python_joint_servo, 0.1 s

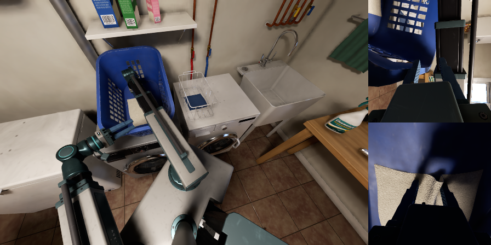R joints 28 110 117 -4 -80 8, 633 -495 87, 12 -13 -98, -59 -81 4, 41. L joints -22 2 15 81 -84 1, 370 -214 283, -28 -95 -16, -4 -16 99, 36. Torso joints 682. Camera -4 -62 771, 28 -49 -83, -87 -50 0
right.servo_j([0.488, 0.110, 0.117, -0.061, -1.400, 0.143])
right.gripper.move(0.041)
left.servo_j([-0.389, 0.002, 0.015, 1.406, -1.470, 0.021])
left.gripper.move(0.036)
torso.move(0.682)

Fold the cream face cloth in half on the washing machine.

right.servo_j([0.489, 0.110, 0.117, -0.061, -1.401, 0.141])
right.gripper.move(0.031)
left.servo_j([-0.390, 0.002, 0.015, 1.381, -1.475, 0.024])
left.gripper.move(0.040)
torso.move(0.681)
